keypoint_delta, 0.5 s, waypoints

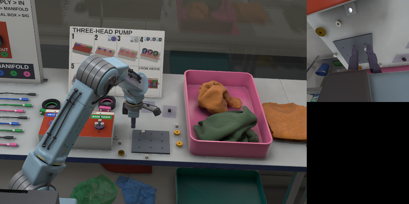R -19 1105 1282, 0 100 -1, 2 1 100, 19. Camera 1177, 3 61 79, 100 -5 0

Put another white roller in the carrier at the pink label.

R542527511511500502490500499
